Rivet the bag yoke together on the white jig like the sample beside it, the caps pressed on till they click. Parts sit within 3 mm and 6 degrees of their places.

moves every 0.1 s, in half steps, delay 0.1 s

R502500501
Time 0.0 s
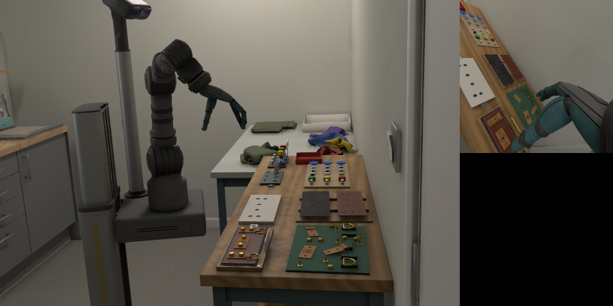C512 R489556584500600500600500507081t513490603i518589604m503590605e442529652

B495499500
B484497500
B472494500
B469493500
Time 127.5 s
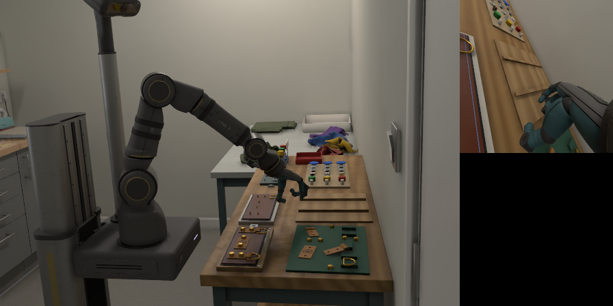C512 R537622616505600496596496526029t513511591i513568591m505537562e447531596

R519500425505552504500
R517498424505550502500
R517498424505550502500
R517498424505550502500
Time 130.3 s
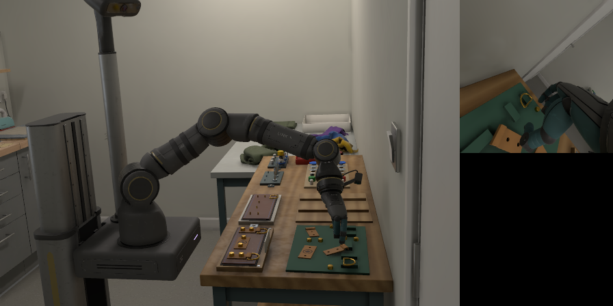C512 R555622540500600500491500400029t513511591i513568591m505537562e485560600

R511522446500518500500
R509530456
R505526474
hold
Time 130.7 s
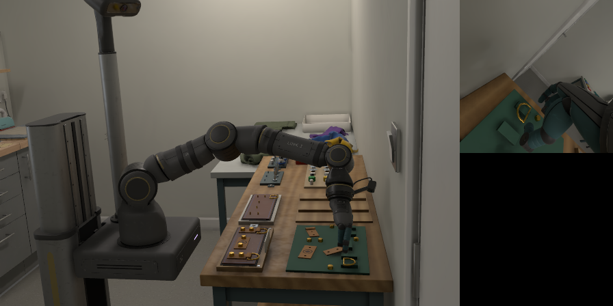C512 R557626532500600500477500403029t513511591i513568591m505537562e490570591

hold
hold
hold
R499508497500498500500
R497518497498494499500
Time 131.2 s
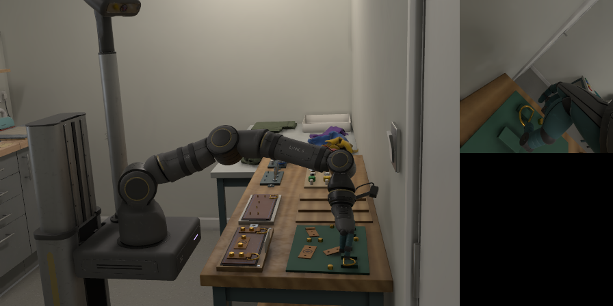C512 R557627531500600500477500403029t513511591i513568591m505537562e490570591

R497524497
R496526498
R498520499500498500500
R500516500
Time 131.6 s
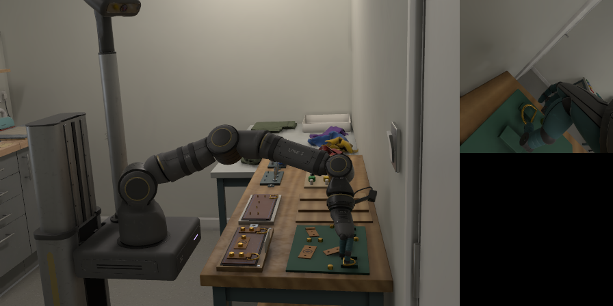C512 R557630531500600500480500402029t513511591i513568591m505537562e490570592

R501510498
hold
hold
Rt500502500i500497500
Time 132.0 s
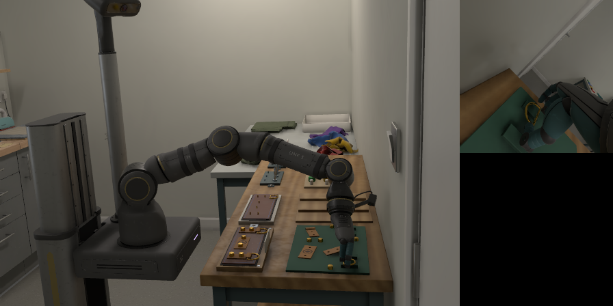C512 R557632531500600500480500402029t513511591i513568591m505537562e490571592

Rt500505500i500495500
hold
Rt501504500i501495500
Ri501495500
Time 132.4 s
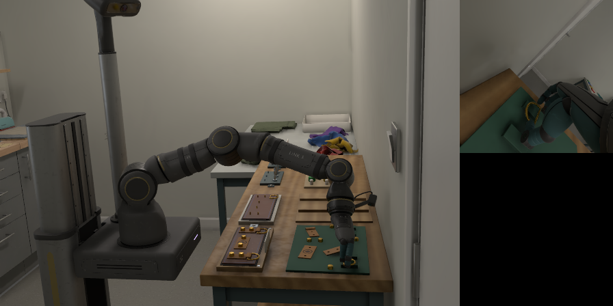C512 R557632531500600500480500402022t513515591i513563592m505537562e490571592

Rt500502500i500495500
Rt499499500i500499500
Rt499502499i500497498m500500498
Rt500503499i501496498m500500497
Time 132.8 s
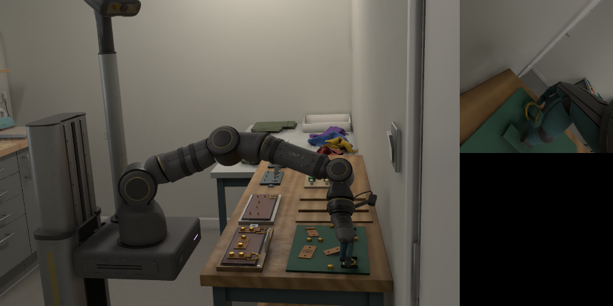C512 R557632531500600500480500402022t513515591i514561592m505537562e490571592

R498500499i501495499
Rt501505499i501494499m500500497
hold
Rm500500497
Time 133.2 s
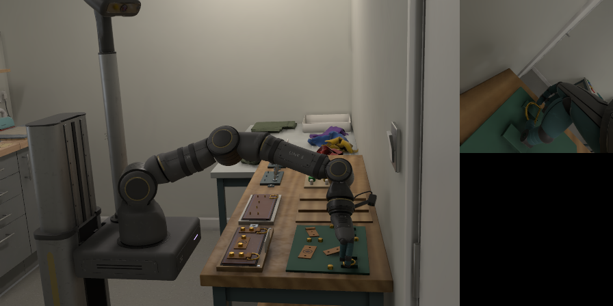C512 R557632531500600500480500402021t514515591i514561592m505537558e490571592

hold
hold
Rm500500498
hold
hold
R500502500m500501498
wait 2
R499498497
R498494499
